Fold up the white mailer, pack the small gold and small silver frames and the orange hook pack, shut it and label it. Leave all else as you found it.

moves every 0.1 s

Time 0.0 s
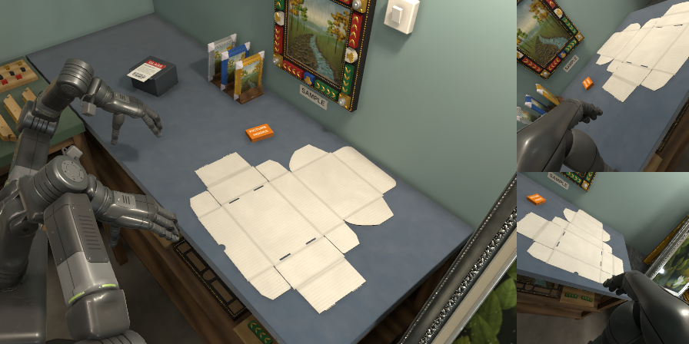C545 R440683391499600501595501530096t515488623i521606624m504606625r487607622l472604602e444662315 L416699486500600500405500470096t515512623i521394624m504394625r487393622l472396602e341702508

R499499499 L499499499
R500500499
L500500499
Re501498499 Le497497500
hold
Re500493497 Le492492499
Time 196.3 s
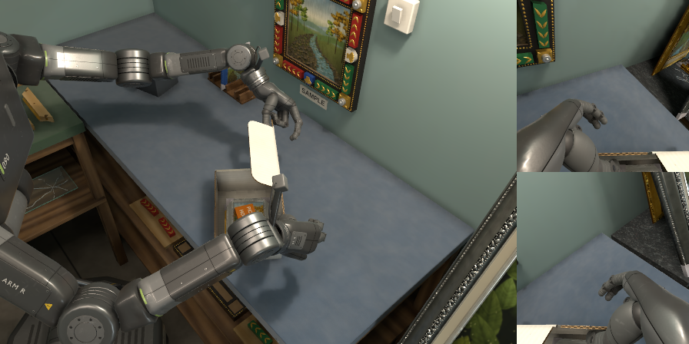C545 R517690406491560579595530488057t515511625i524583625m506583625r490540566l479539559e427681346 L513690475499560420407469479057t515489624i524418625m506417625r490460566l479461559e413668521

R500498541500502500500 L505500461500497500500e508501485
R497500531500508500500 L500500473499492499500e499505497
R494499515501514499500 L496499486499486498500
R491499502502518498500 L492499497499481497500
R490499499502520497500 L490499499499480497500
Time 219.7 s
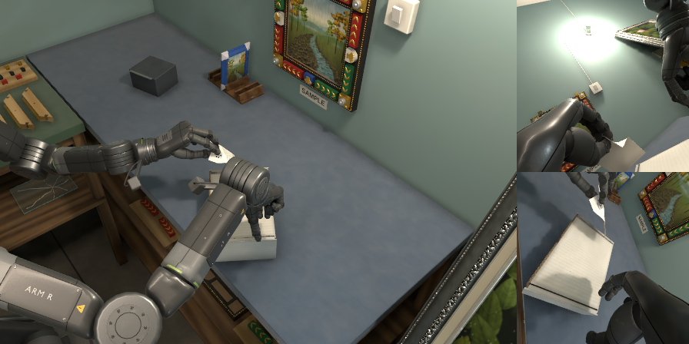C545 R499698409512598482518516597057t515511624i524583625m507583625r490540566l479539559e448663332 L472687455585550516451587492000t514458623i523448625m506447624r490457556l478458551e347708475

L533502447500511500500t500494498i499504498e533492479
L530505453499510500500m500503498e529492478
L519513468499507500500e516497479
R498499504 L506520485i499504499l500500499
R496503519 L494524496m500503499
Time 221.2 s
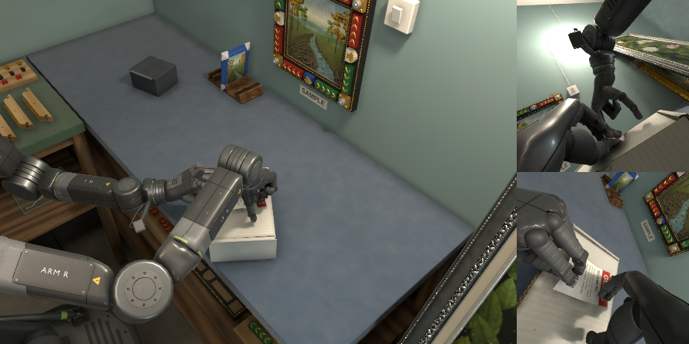C545 R496708431513598484518514597055t515511624i523579625m507583625r490540566l479539559e449668350 L476707438586550505450587497000t514458624i523449625m506447625r490457556l478458551e348712460

R500508498i501506501
Ri501507501
Ri501508501
Ri501509501
hold
Ri501510501 L500499501t501495498i500502499m500502499
Ri501511500 L500498501500500503500t500498500i500501500m500501500
Ri501512500 L501496501500500506500t500501500i500499500m500499500
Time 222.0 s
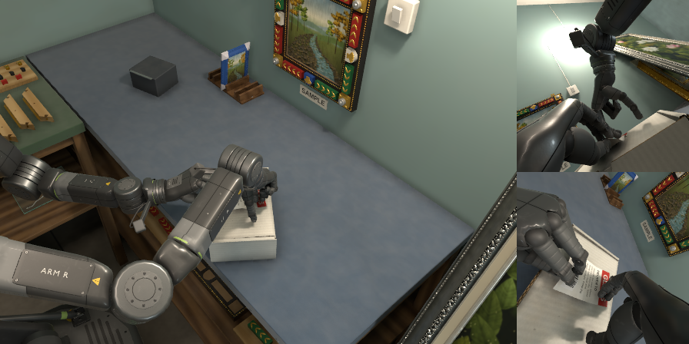C545 R496708431513598484518513597055t515511624i524579625m507583625r490540566l479539559e449668350 L476707438586550505450586497000t514459624i524449625m506447625r490457556l478458551e349712461

L502495502499500508500t500501500i500498500m500498500
Ri501512500 L503495502499500509500t500502500i500498500m500498500
Ri501513500 L503496501499500510500t500503500i500497500m500497500
L503497501500500510500t500507500i500493500m500494500r500501501l500501501
Ri501514500 L503497501499500510500t501511500i500490500m500492500r500503503l500500503
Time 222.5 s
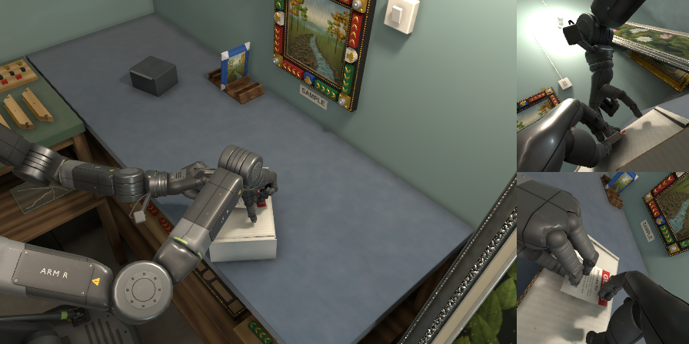C545 R496708431513598484518513597056t515511624i524580625m507583625r490540566l479539559e449668350 L477706438578563505437578496005t513463624i524445625m506442625r490458556l478458551e354707469

L503498501499501509500t502512500r500502506l500502505
Ri501515500 L502497501499501507500t502510500r500501504l500501503
L500497501500500505500t502507500r500500503l501502504
Ri501516500 L499498500i500499500r500500502
Lt500503500r500500502l501501503
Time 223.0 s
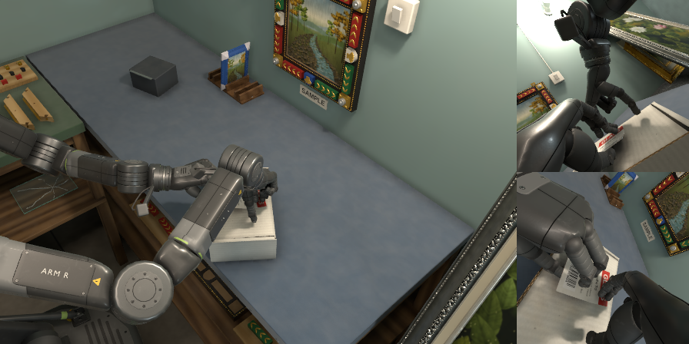C545 R496708431512598484518513597056t515511624i524580625m507583625r490540566l479539559e449668350 L478705438570571505429571496024t516475624i524436625m506436625r490460562l479461557e359703473

Ri501517500 Lt500499500r500500502
Lt499495500r500500502l500500502
Ri501517499 L500500502r500500502
Ri501517499 Lr500500502
hold
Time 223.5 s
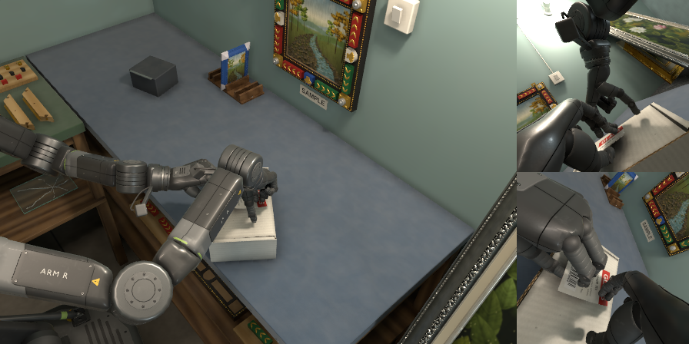C545 R496708430513598484518513597057t515511624i523582626m507583625r490540566l479539559e449668350 L477705438570571505429571496021t515471624i524436625m506436625r490460565l479461560e358704473

hold
hold
hold
L500500502
Ri502515499 L501501503
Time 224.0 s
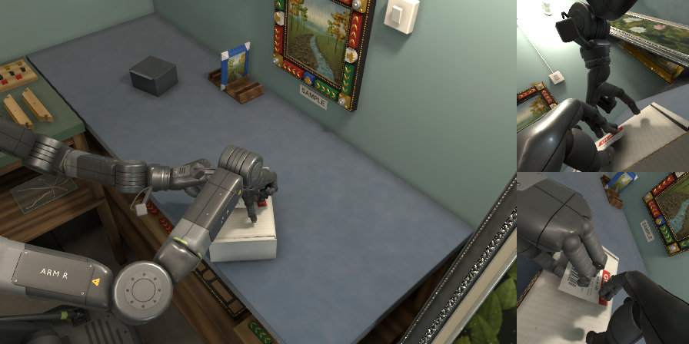C545 R496708430513598484518513597057t515511624i523584625m507583625r490540566l479539559e449668350 L477705438571571505429571496020t515471624i524436625m506436625r490460566l479461560e358704473

hold
hold
hold
Ri502514499 L498500501
L496500501
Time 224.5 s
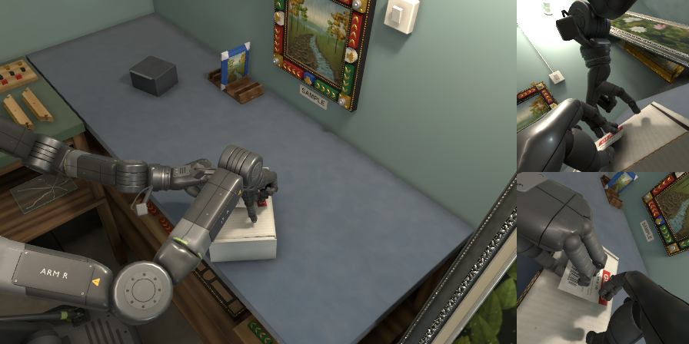C545 R496708430513598484518513597058t515511624i523584625m507583625r490540566l479539559e449668350 L477705438571571505429571496020t515471624i524436625m506436625r490460566l479461560e358704474

Ri502513499 L493500501
L491500501
L488500501
Ri502512500 L486500500
Ri502511500 L490500500
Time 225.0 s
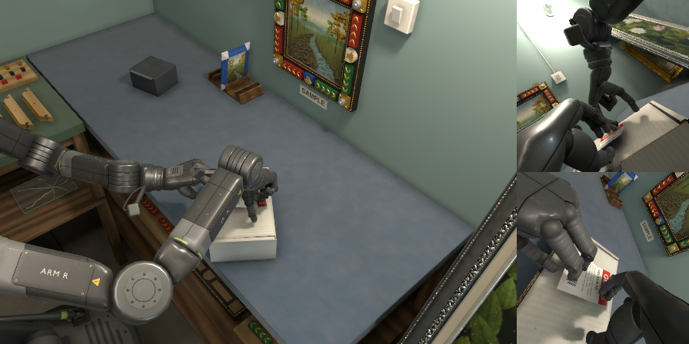C545 R496708431513598484518513597058t515511624i524585625m507583625r490540566l479539559e449668350 L473705438571571505429571496020t515471624i524436625m506436625r490460566l479461560e354705475

L495500501
Ri501510500
hold
hold
R499500506497500500500i501509499 L488493501500500496500
R500493511 L476487501500500491500
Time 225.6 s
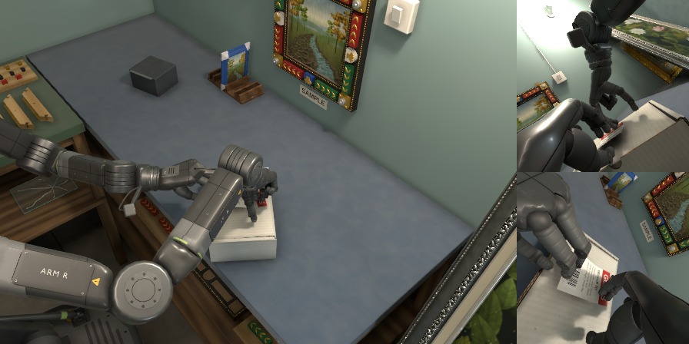C545 R496708431513598485518513597058t515511624i524584626m507583625r490540566l479539559e449668350 L471705438571571505429571496020t515471624i524436625m506436625r490460566l479461560e352706475

R500500515i501508499 L467481500500500489500
R499511512i500498500 L468478501500500489500
R498514505i499492500 L470476505501500492500
R498510501i499493500 L474477511501500494500
R498500504 L480479520e485495524
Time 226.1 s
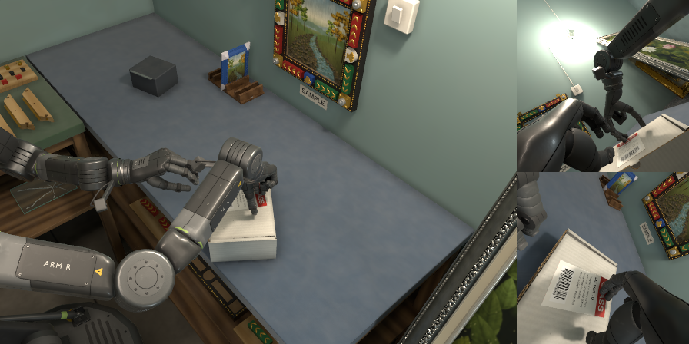C545 R496708436513598485518513597059t515511624i523586625m507583625r490540566l479539559e449668355 L456694440581558505442581497020t515471624i524436625m506436625r490460566l479461560e339711477

R497492511i501495501 L483481526e487491529
R497499514i502495501 L484481530e488488532
R497510513i501499500 L483480529e487487530
R497514506i500501500 L482480529e486486529
R495509501 L484482526e486486527
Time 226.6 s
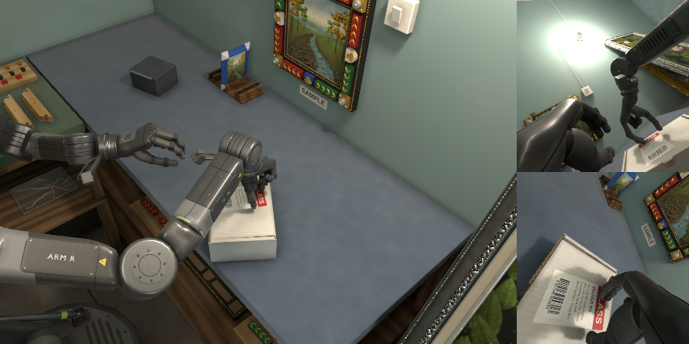C545 R496708441513598483519514597053t515511624i522576624m507583625r490540566l479539559e449667360 L448685453582558505442582497020t515471624i524436625m506436625r490460566l479461560e333705491

R486499496i501508501 L491489518e491490518
R476491494i502510501 L497495508e496495508
R474499494i503509501 Le499500502
R478511496i501502500
R486516497i500498500
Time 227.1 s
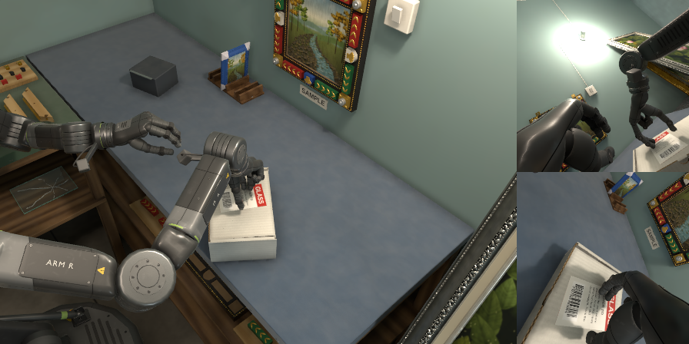C545 R488708440513598483519514597058t515511624i523585625m507583625r490540566l479539559e448669355 L446683458581558505442582497020t515471624i524436625m506436625r490460566l479461560e330703495

R492510496
R498500489i502498500
R501492483 L500500500
R502499481i502496501
R502510486
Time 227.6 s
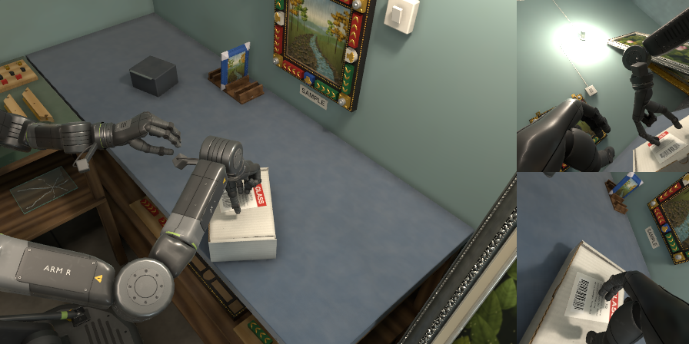C545 R487707436513598483519515597057t515511624i524583625m507583625r490540566l479539559e448669351 L446683458581558505442582497020t515471624i524436625m506436625r490460566l479461560e331703495

R500514491i500499500
R500510493i499500500
R501500488
R503492482i500499500
R504500480i501497500e501495485
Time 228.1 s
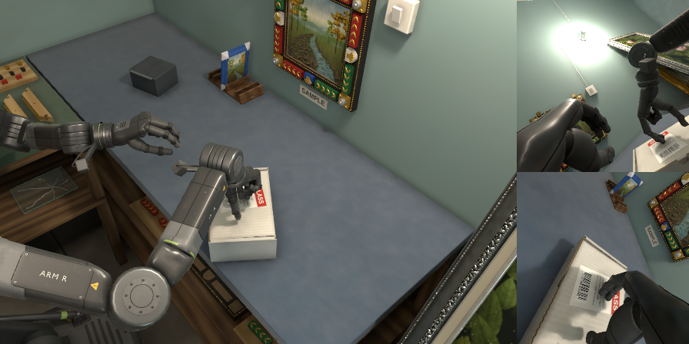C545 R487708432513598483518514597058t515511624i523585625m507583625r490540566l479539559e448670347 L445683458582558505442582497020t515471624i524436625m506436625r490460566l479461560e330703495

R503510485
R500514491
R497509494
R488500494
R478493493
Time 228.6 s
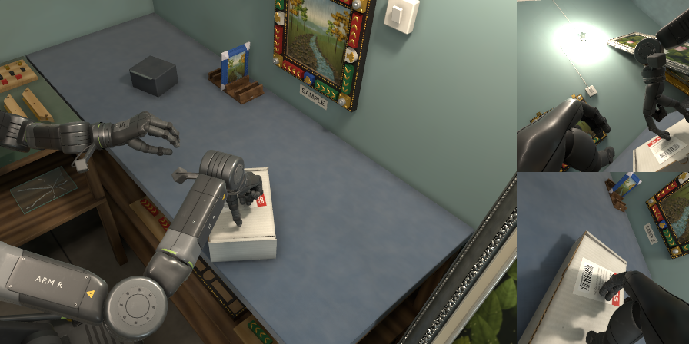C545 R487708428513598484519514597058t515511624i523585625m507583625r490540566l479539559e447670342 L445683457582558505442582497020t515471624i524436625m506436625r490460566l479461560e330703495

R474500494i501497501
R478510496
R486514498i499500500
R492510500i501501500
R495500506
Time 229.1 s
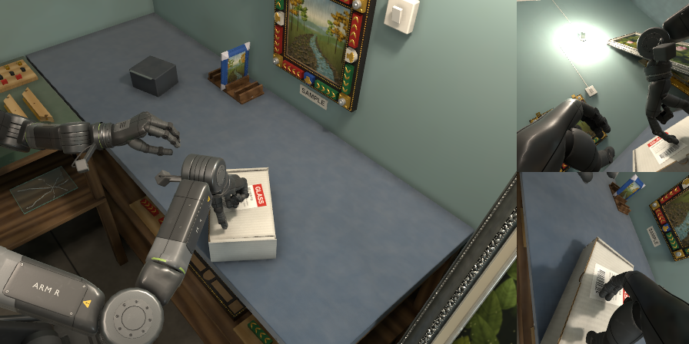C545 R479709426514598484519513597056t515511624i521581625m507583625r490540566l479539559e446671338 L445683457582558505442582497020t515471624i524436625m506436625r490460566l479461560e330703495

R495491513i503503501
R495499517i503504501
R497510515i501501500
R497515508
R497509503i500503500
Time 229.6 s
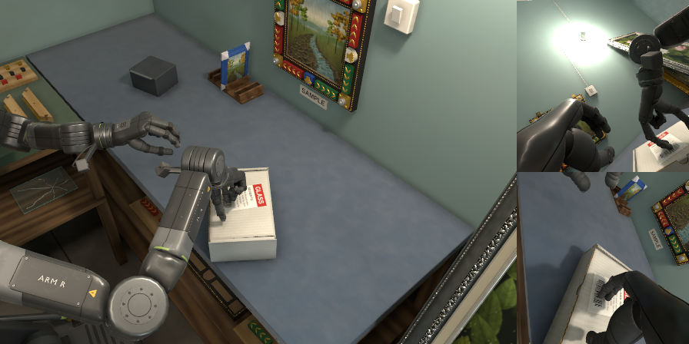C545 R478709432513598483519514597054t515511624i523577625m507583625r490540566l479539559e447672344 L446683457582558505442582497020t515471624i524436625m506436625r490460566l479461560e330703495

R497498506i501507501
R496491513i502508501
R496498517i502509501
R497510514i501502500
R497514507i500499500
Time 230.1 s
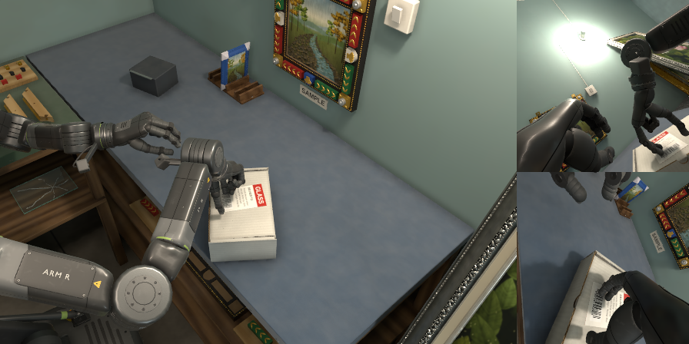C545 R477708437513598482518515597057t515511624i524584625m507583625r490540566l479539559e447672349 L446683458581558505442582497020t515471624i524436625m506436625r490460566l479461560e330703495

R498508500
R501491492
R505473483i502505501
R512462470i501503500
R517463457i500500499
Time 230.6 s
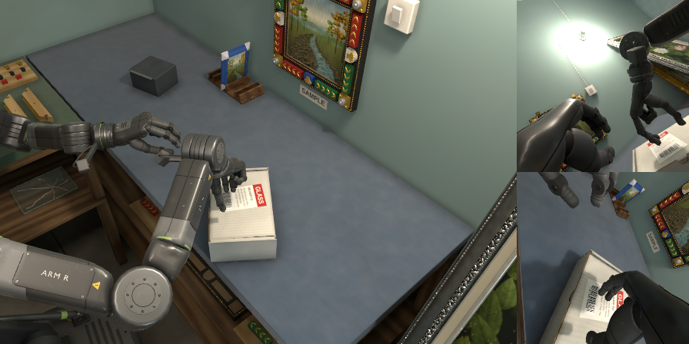C545 R479701433513598482518515597057t515511624i524584626m507583625r490540566l479539559e448668346 L446683458581558505442582497020t515471624i524436625m506436625r490460566l479461560e330703495

R519470449i500499500
R519473448e500482461
R519474449
R518475453
R512482468
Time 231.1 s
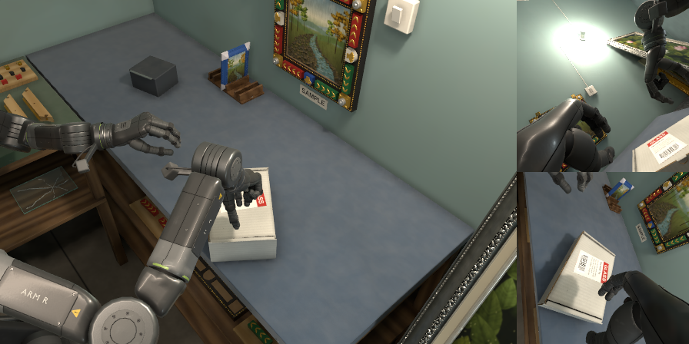C545 R487690411513598482518515597057t515511624i524583626m507583625r490540566l479539559e448661328 L446683457581558505442582497020t515471624i524436625m506436625r490460566l479461560e331703495

hold
R500498498
hold
hold
hold
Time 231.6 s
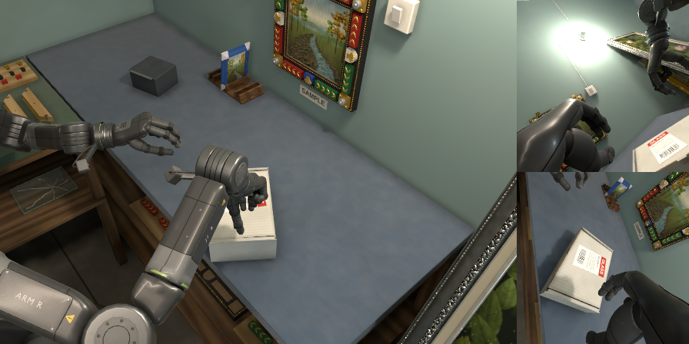C545 R490687405513598482518515597057t515511624i524583626m507583625r490540566l479539559e447660326 L446683457581558505442582497020t515471624i524436625m506436625r490460566l479461560e331703495

hold
R498499502 L498498499
hold
hold
L498499500
hold
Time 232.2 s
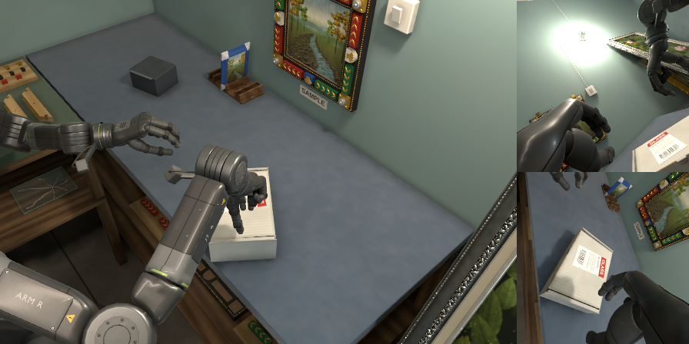C545 R490687406513598482518515597057t515511624i524583626m507583625r490540566l479539559e447660326 L446683457581558505442582497020t515471624i524436625m506436625r490460566l479461560e331703495

hold
hold
hold
hold
hold
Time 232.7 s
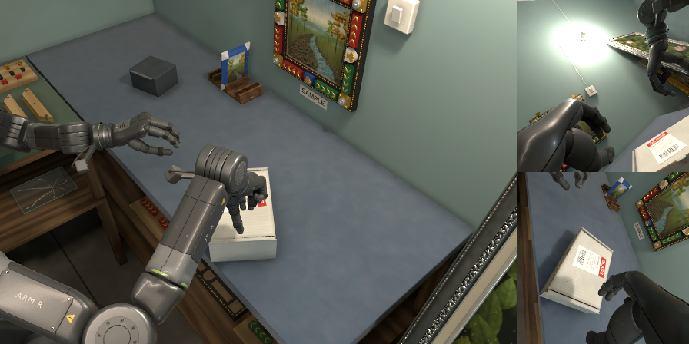C545 R490687406513598482518515597057t515511624i524583626m507583625r490540566l479539559e447660326 L445683457581558505442582497020t515471624i524436625m506436625r490460566l479461560e330703495

done
